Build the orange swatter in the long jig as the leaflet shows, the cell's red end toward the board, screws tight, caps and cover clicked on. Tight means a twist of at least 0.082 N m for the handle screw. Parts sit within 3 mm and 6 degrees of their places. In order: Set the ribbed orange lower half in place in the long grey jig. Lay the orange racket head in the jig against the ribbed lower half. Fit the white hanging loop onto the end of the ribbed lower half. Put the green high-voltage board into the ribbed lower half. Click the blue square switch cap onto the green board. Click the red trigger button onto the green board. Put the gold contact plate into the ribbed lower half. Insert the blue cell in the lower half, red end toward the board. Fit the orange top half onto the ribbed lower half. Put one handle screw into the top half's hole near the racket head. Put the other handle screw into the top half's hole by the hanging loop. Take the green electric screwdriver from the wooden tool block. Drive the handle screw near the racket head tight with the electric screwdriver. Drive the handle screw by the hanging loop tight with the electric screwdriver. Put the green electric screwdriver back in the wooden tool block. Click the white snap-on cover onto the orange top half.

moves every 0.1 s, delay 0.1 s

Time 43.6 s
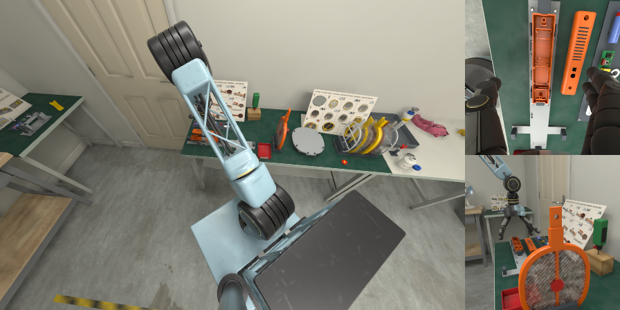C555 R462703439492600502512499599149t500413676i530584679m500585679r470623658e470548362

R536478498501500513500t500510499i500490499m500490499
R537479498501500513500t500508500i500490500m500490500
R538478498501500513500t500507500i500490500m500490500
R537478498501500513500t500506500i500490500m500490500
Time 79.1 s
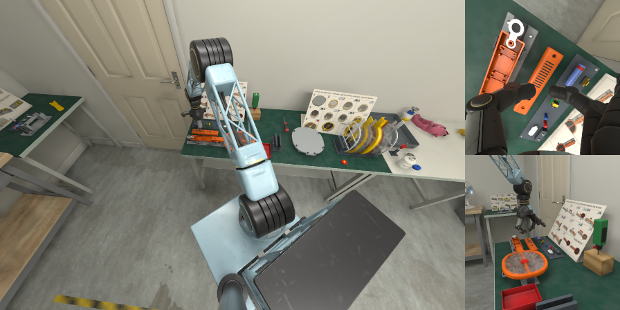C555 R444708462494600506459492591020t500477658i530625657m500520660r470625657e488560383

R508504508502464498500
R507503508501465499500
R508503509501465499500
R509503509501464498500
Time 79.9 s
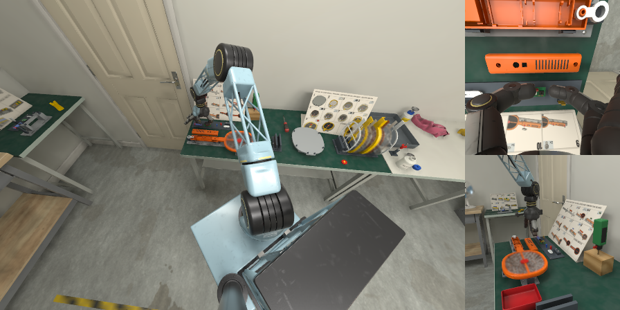C555 R450711469494600503401494509020t500477658i530625657m500520660r470625657e505568394

R508501509499464499500
R507501509499464499500
R508501509498464499500
R508501509498464500500
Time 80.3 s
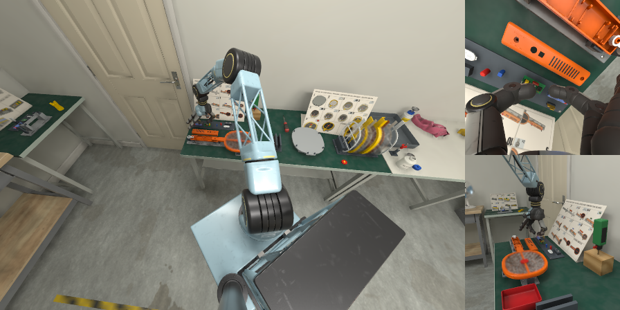C555 R453711473495600498409495458020t500477658i530625657m500520660r470625657e513575398

R507501509498464501500
R508501509498464501500
R508501509498464501500
R508500509497464501500
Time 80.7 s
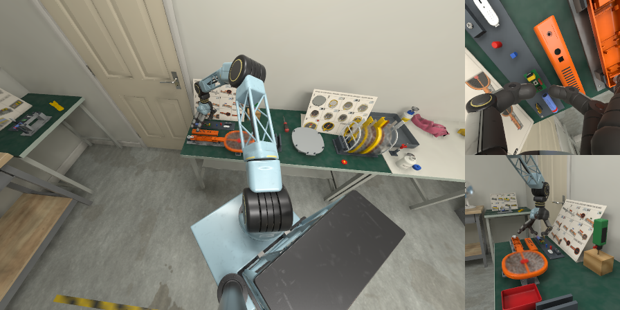C555 R457712476497600493443493418020t500477658i530625657m500520660r470625657e519582402

R508502508497466502500
R506508507498473502500
R503514505499481501500
R501511502499490500500
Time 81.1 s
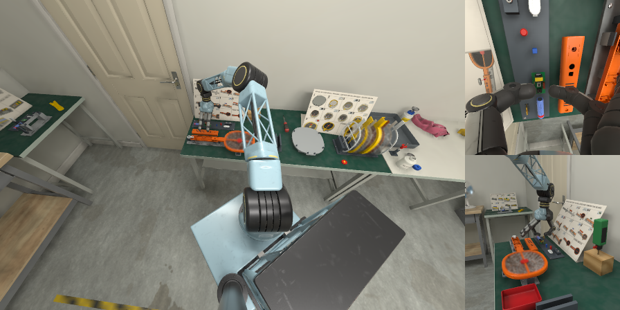C555 R460714480498599489483488402020t500477658i530625657m500520660r470625657e522591405

R500504500500497500500
hold
hold
hold
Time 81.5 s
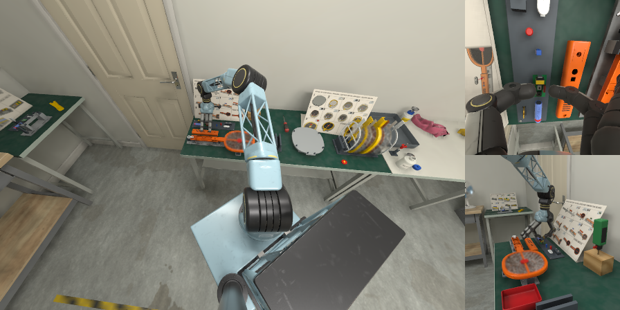C555 R460716480499599488489488401020t500477658i530625657m500520660r470625657e522594406

R499507501
R499514502500500501500
R499518501
R500514501t500502500m500498500
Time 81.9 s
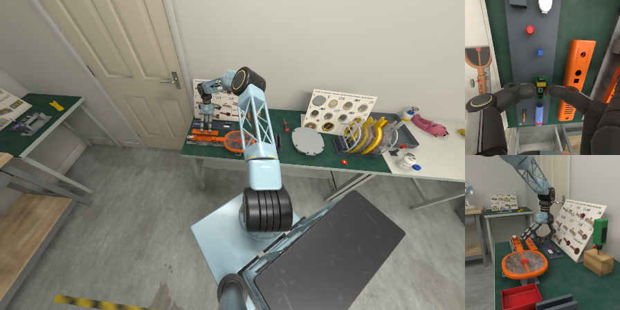C555 R460719480498599488489488401020t500477658i530625657m500520660r470625657e522596407

R500507500t500505500m500495500
R500503500m500495500
Rt500504500m500495500
Rt500503500m500495500
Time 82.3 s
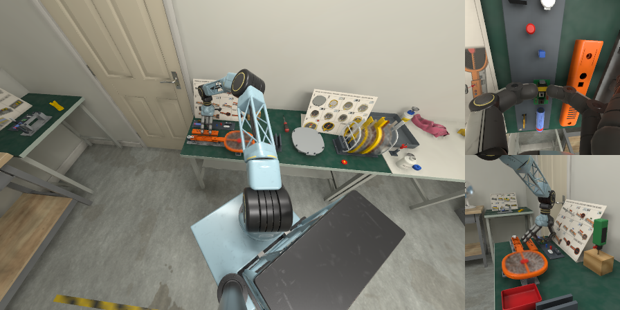C555 R460722480498599488489488401011t500481658i530625657m500516660r470625657e521598407

Rt500499500m500499499
Rt500500499i500498502m500497498r500499501
Rt500501498i500494506m500496497r500496503
Ri500493506r500494505
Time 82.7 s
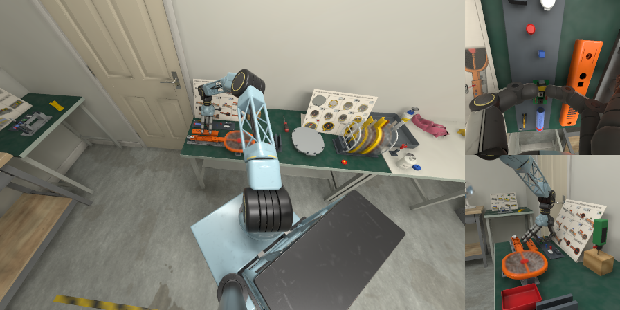C555 R460722480498599488489488401009t500481658i530624658m500514660r470624658e521598407

Rt500503499i500492506m500495498r500494505
Ri500493506r500492506
Rt500504499i500492506m500494498r500492506
Rt500505498i500492505m500493497r500492506
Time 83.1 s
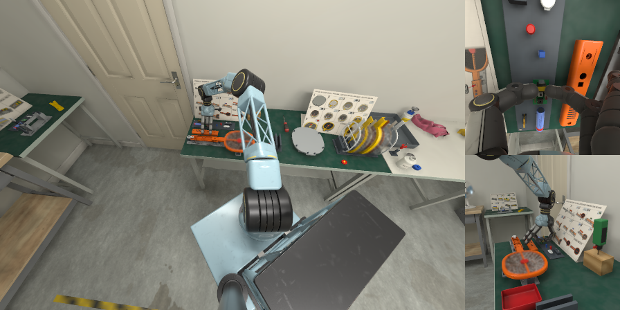C555 R460722480498599488489488401009t500481658i530615665m500514660r470615665e521598407

Ri500494504r500492505
Ri500493504m500492496r500492505
Ri500492504r500494504
Rr500494504
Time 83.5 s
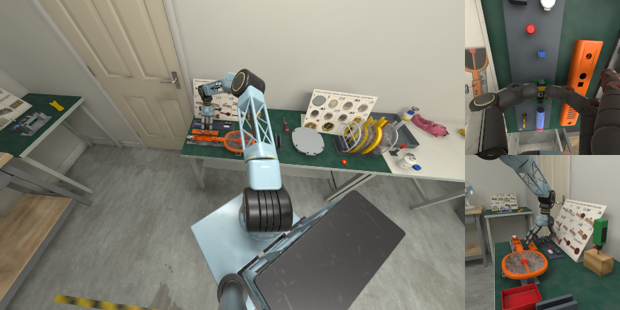C555 R460722480498599488489488401009t500481658i530605671m500514660r470605671e522598407

Ri500494503r500496502
Ri500494503r500499500
R500498499500501500500r500500499
R500483497500505499500r500498501e504489498
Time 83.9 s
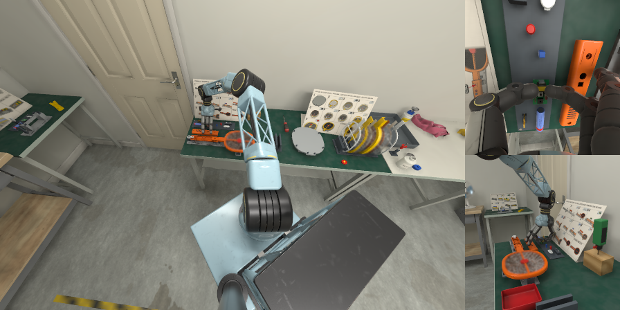C555 R460722480498599488489488401009t500481658i530597675m500514660r470601674e522598407

R499466495500510499500r500495502e505474493
R499455490501521498500e501458488
R499456485502531496500e499452484
R498466483502536496500r500498501
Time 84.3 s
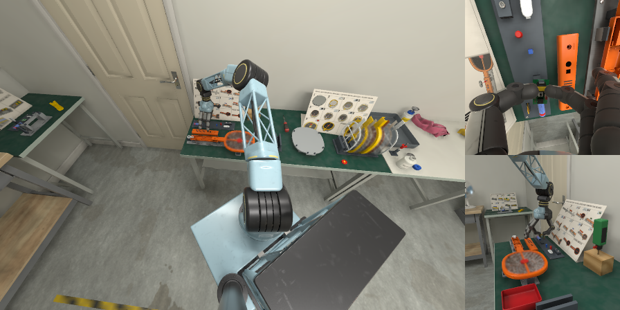C555 R459709477498599490467490406009t500481658i530595676m500513660r470596675e523588405

R498480482502537496500
R498492483501537497500
R497498483501537497500
R499500483502537497500
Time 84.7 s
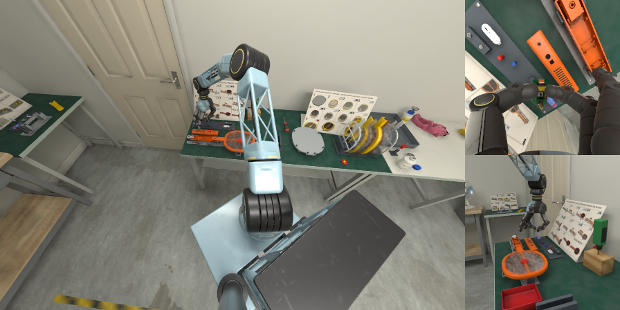C555 R459701470499600494424495436009t500481658i530595676m500513660r470595676e520572398

R498500482503537498500
R498501482503537498500
R499501483502537499500
R498501483502536499500
